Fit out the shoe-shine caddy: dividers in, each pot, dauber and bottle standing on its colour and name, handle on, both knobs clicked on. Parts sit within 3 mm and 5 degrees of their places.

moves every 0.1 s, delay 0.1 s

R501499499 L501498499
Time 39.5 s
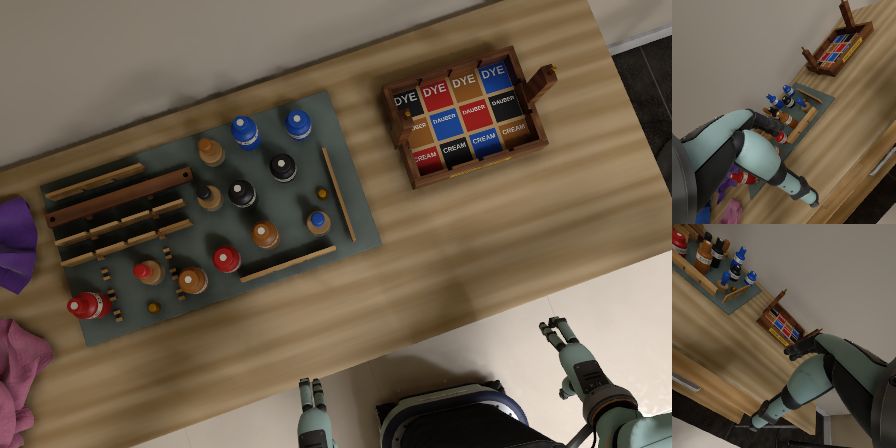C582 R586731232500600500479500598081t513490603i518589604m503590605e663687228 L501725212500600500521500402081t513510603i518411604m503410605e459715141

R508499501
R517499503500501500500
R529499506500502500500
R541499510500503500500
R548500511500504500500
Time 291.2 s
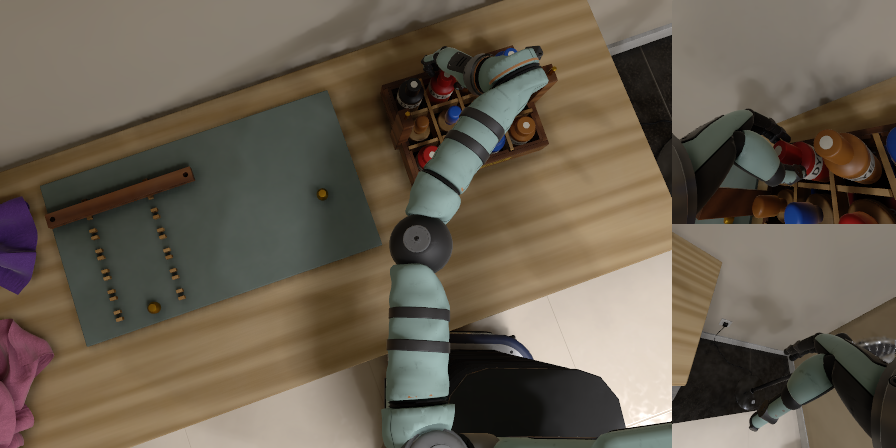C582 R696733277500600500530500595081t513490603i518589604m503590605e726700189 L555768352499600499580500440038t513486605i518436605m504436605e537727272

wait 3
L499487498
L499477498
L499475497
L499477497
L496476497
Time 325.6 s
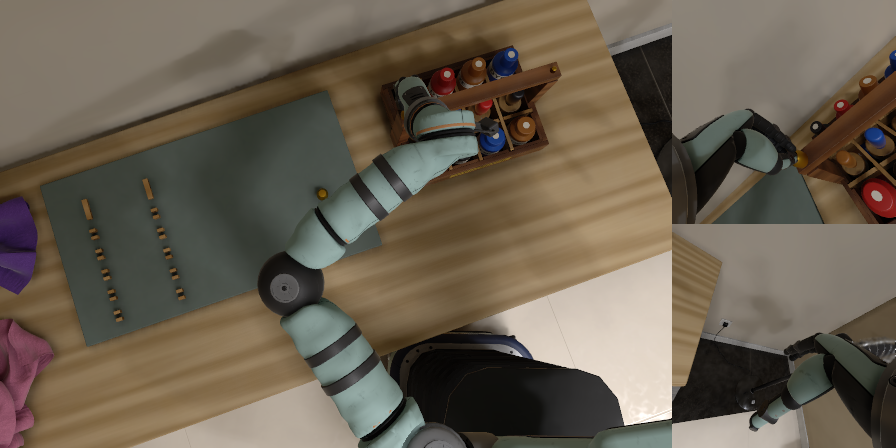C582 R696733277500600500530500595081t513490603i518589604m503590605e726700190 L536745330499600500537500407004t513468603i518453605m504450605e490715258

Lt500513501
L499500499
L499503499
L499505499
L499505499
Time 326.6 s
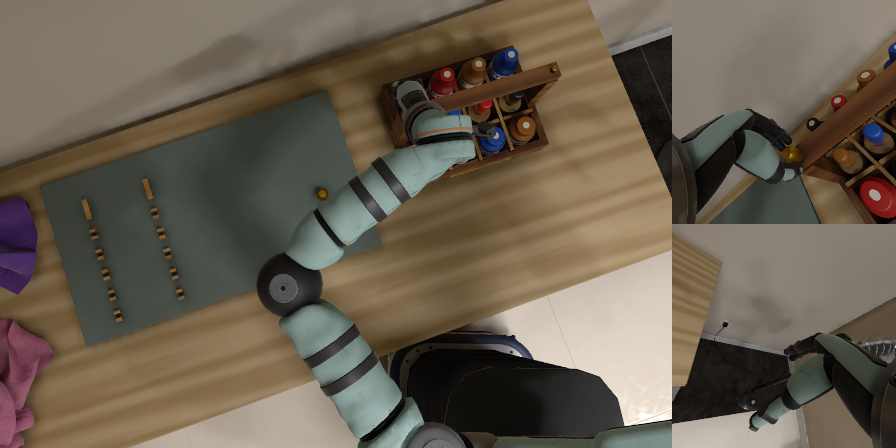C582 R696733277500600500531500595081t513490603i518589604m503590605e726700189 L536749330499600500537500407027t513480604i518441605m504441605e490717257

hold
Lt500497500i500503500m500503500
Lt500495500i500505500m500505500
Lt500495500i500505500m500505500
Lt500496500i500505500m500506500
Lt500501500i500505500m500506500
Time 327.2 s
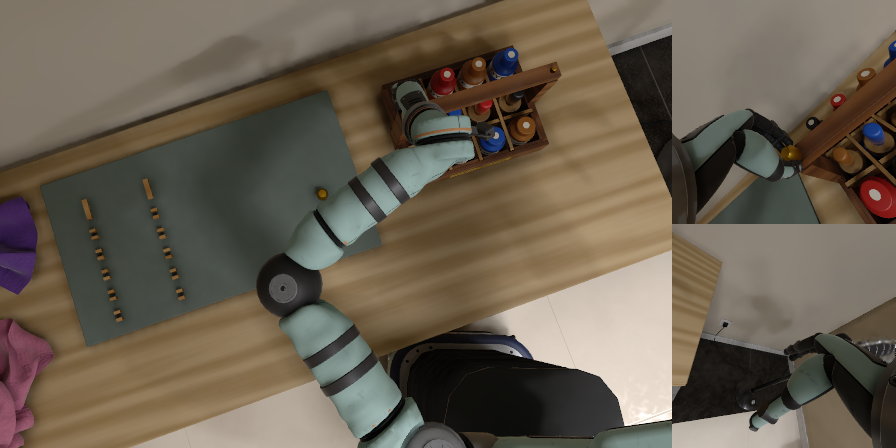C582 R696733277500600500531500595081t513490603i518589604m503590605e726700189 L536750330499600500537500407019t513477605i518446605m504446606e490717257

Li500506500m500506500
Lt500499500i500502500m500501500
Lt500495499i500502499m500500499
hold
L500498498
L500497499
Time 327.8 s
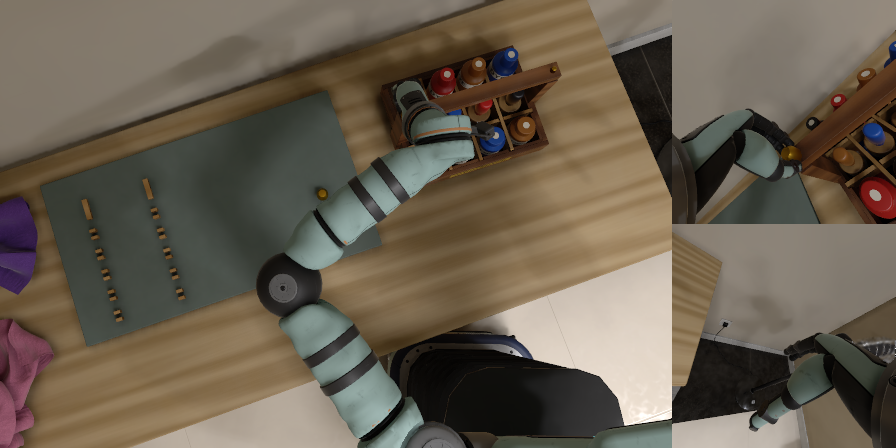C582 R696733277500600500530500595081t513490603i518589604m503590605e726700189 L536750330499600500537500407017t512477604i518447606m504448605e490717257

L500495499
L500494499m500502499
hold
L499496498
hold
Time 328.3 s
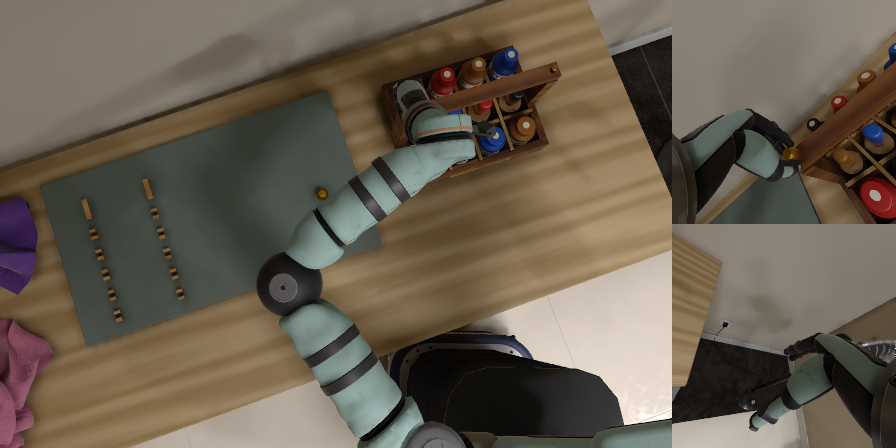C582 R696733277500600500530500595081t513490603i518589604m503590605e726700189 L536749330499600500537500407017t512477604i518447606m503448605e490717257

hold
Lt501498500m500501500
Lt500499500i500501500
Lt500501500i500499500m500499500
Lt500501500i500499500m500499500
Lt500502500i500498500m500498500
Lt500503500i500497500m500497500
Lt500504500i500494500m500494500
Lt500502500
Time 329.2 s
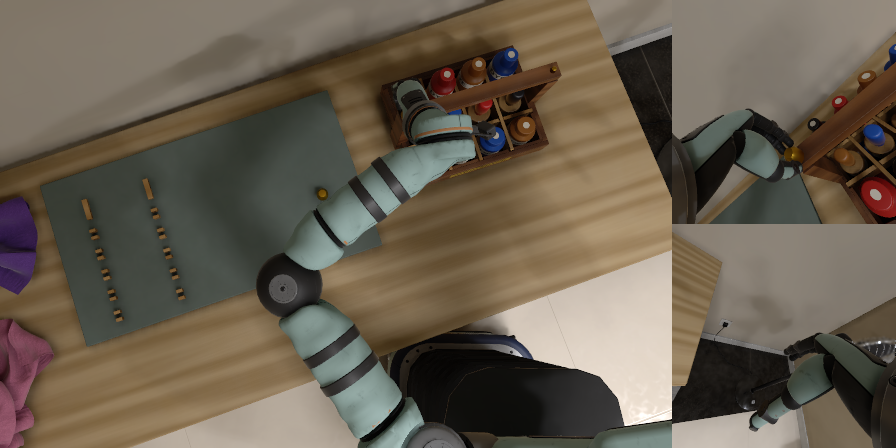C582 R696733277500600500530500595081t513490603i518589604m503590605e726700189 L536748330499600500537500407023t512480605i518444606m503445606e490717257

Li500497500
hold
hold
Lt501500500
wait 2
L500490499
L499482499
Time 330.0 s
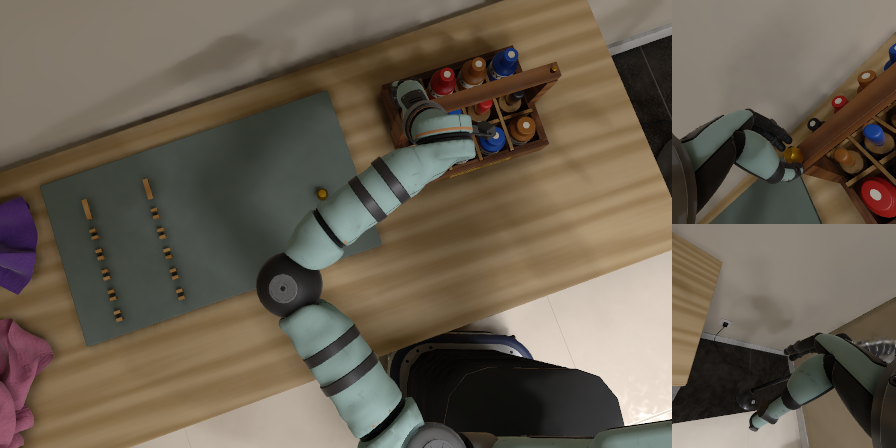C582 R696733277500600500530500595081t513490603i518589604m503590605e726700189 L536747330499600500537500407029t513481605i518440606m503440606e490716257

L498479498
L496482496500501499500t500502500i500499500m500498500
L488490490t500504500i500497500m500496500
L479500483500502500500
L469508477500504500500
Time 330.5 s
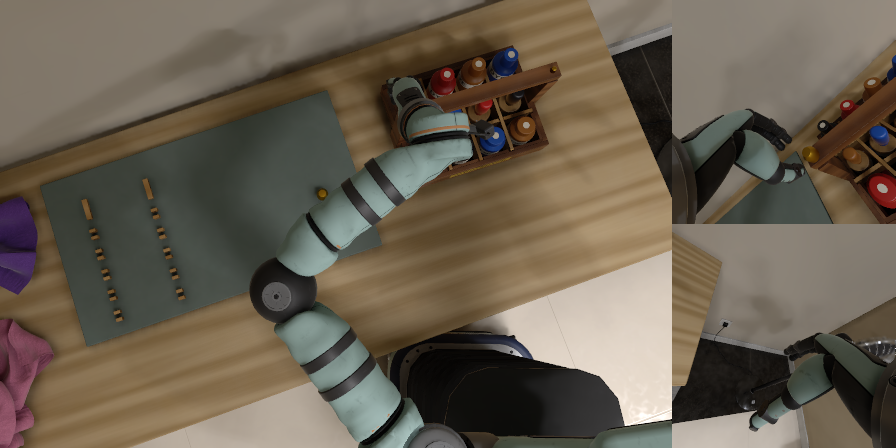C582 R696733277500600500530500595081t513490603i518589604m503590605e726700189 L531741326500600500536500407034t513484605i518438606m503437606e485713253

L462514472500505500500m500499499
L459517469500505500500
L459519468499506500500
L462524470499506500500
L465530473500506500500
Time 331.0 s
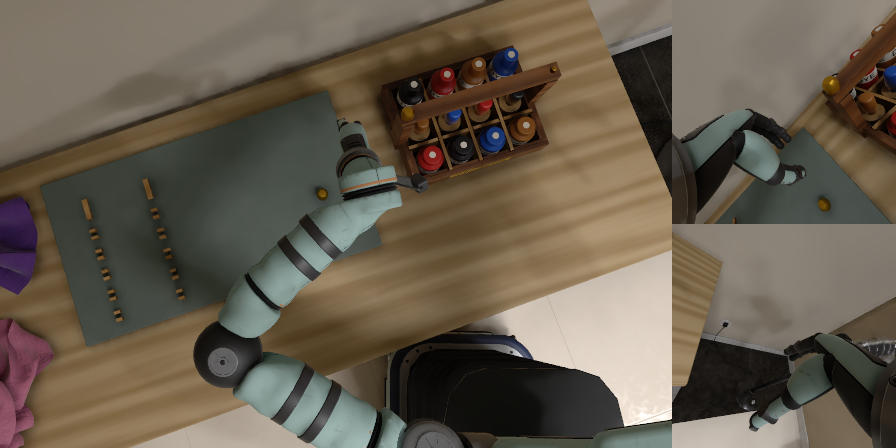C582 R696732276500600500530500595081t513490603i518589604m503590605e726700189 L510752310500600500526500403036t513485605i518437606m503436605e467713229

L472537479500506499500
L480542484499505499500
L489538491499503500500
L496530496500502500500
L499523498
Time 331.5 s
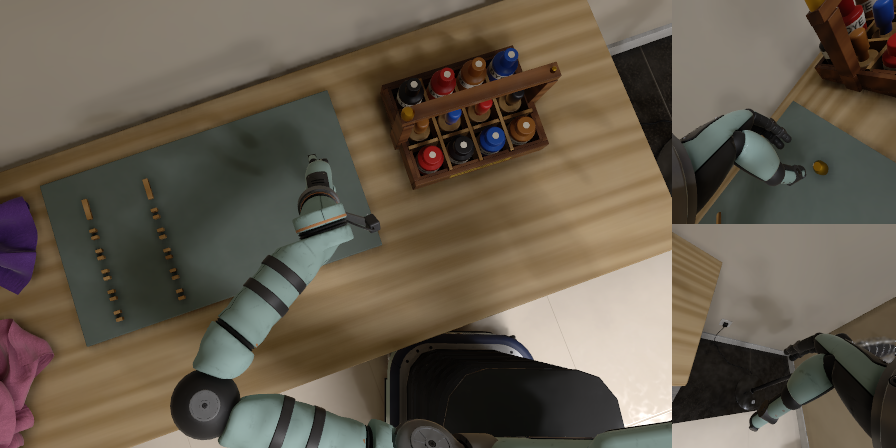C582 R696733277500600500531500595081t513490603i518589604m503590605e726700190 L500772303500600500517500402036t513485605i518437606m503436605e463714218

L500519498
L500518499
L500518499
L500510499
hold
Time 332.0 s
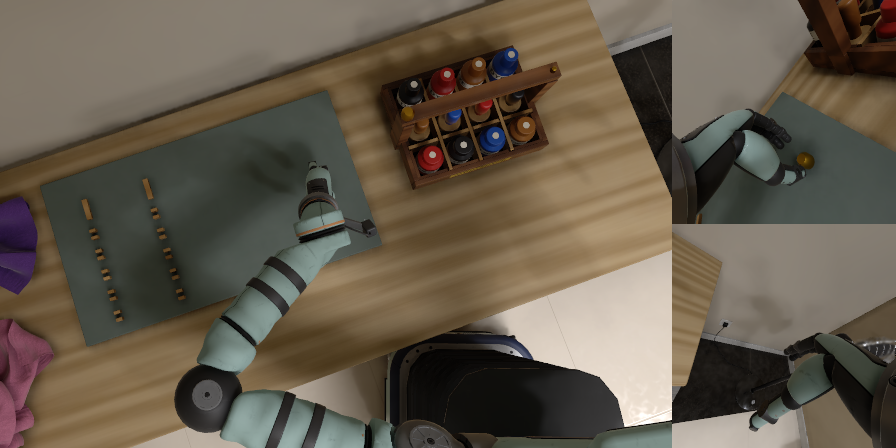C582 R696732277500600500530500595081t513490603i518589604m503590605e726700190 L500782303501600500517500402036t513485605i518437606m503436605e463719219

L501499499
hold
L500499499
L500505500
L500512500t500497500i500503499m500502500
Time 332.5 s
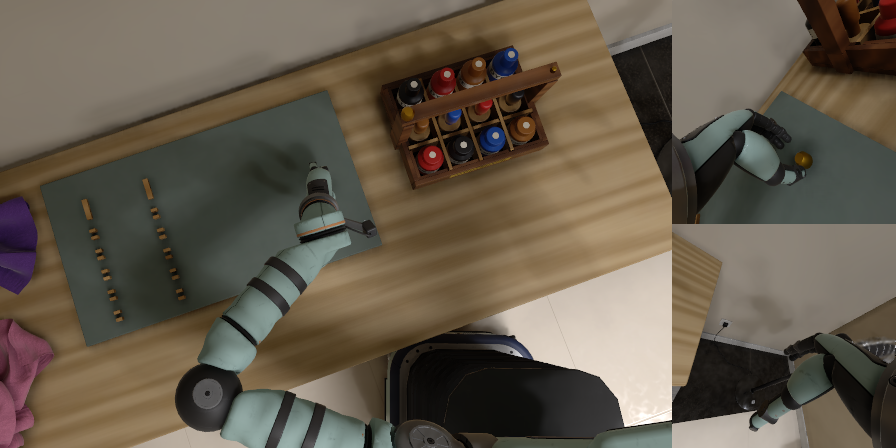C582 R696732277500600500530500595081t513490603i518589604m503590605e726700190 L500784303501600500517500402036t513485605i518437606m503436605e463720220

L500514499500500501500t500496499i499504499m500501500
L500512499t500492499i499507499m500502500
L500507499t500499500i499500500m500499500
Lt500497500i500502500m500501500
Lt500502500i500498500m500502500
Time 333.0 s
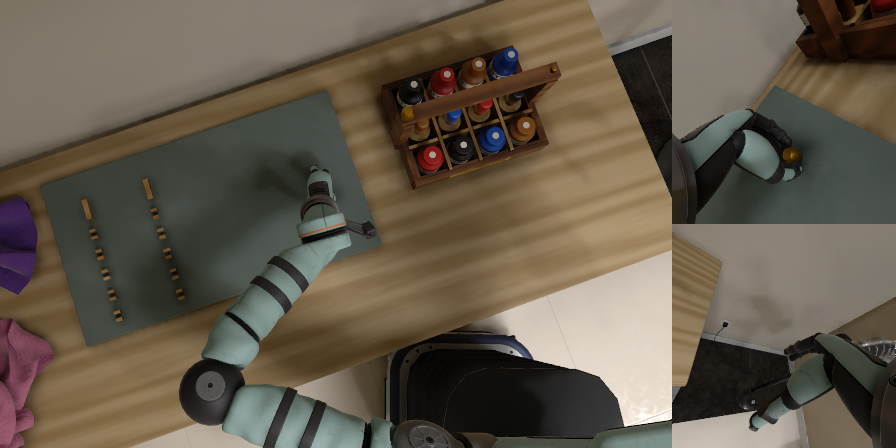C582 R696732277500600500530500595081t513490603i518589604m503590605e726700190 L500789303500600500517500402028t513480604i517441605m503438605e463723221

Lt500499500i501502500
Lt500497500i500504500m500504500
Lm500504500
Lt500497500i500504500m500504500
Lt500497500i500504500m500504500
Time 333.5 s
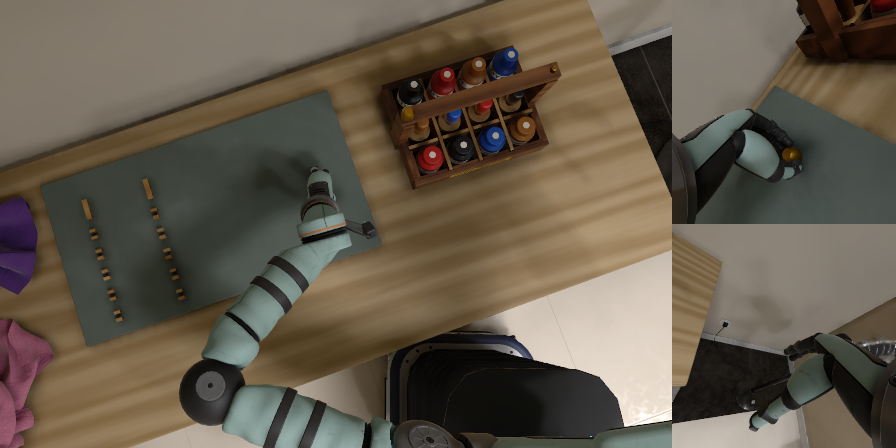C582 R696733277500600500531500595081t513490603i518589604m503590605e726700190 L500789303500600500517500402021t513477604i517445605m503443605e463723221

Lt500497500i500504500m500504500
Lt500502500i500499500m500504500
Lt500502500i500499500m500504500
Lm500504500
Lt500497500i500503500m500500499
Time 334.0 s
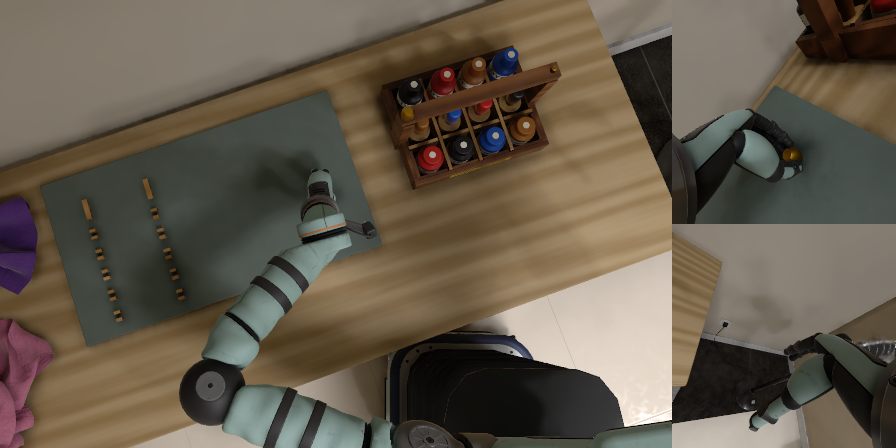C582 R696733277500600500531500595081t513490603i518589604m503590605e726700190 L500789303500600500517500402020t513479604i518446605m503448605e463723221

Lt500493499i500505499
Lt500494499i500503499m500499500
L500497499i500502499m500501500
L500488499i500503499m500502500
L500478499t501495499i500504499m500503499
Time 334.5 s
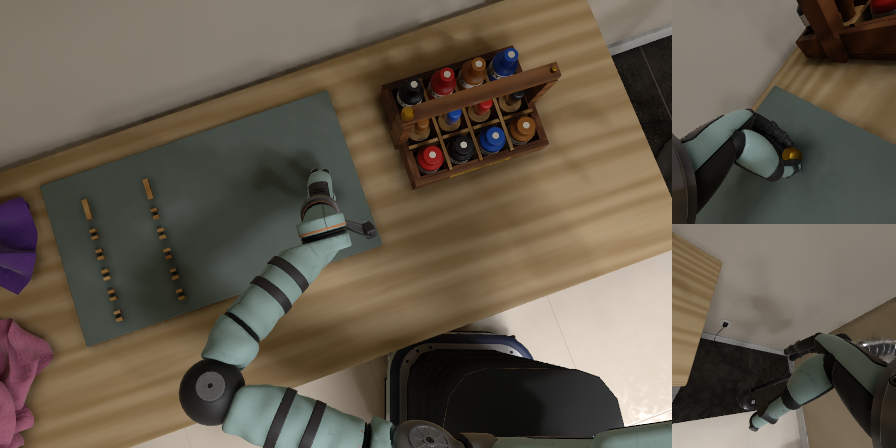C582 R696733277500600500530500595081t513490603i518589604m503590605e726700190 L500787303500600500517500402017t513476604i518447605m503447605e463722220

L500476499
L501478499
L500486499
hold
Lt500494499i499504499
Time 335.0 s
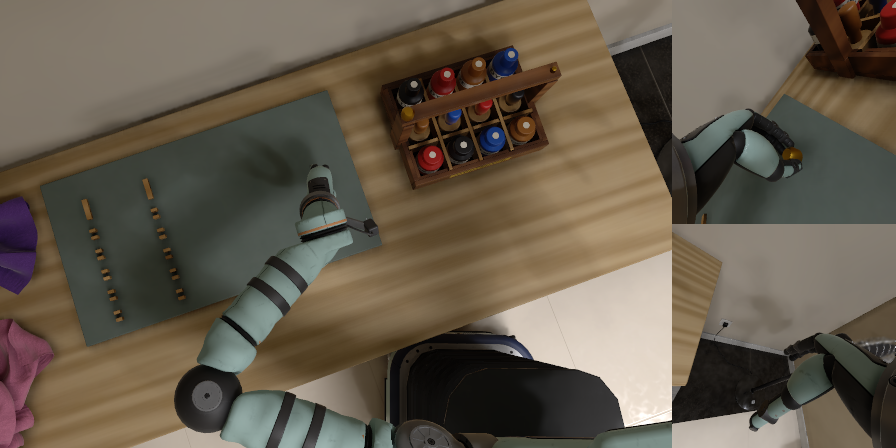C582 R696733277500600500531500595081t513490603i518589604m503590605e726700190 L500779303500600500517500402017t513477604i518448605m503447605e463718219

hold
hold
Lt501493498
hold
L501498499i500505499
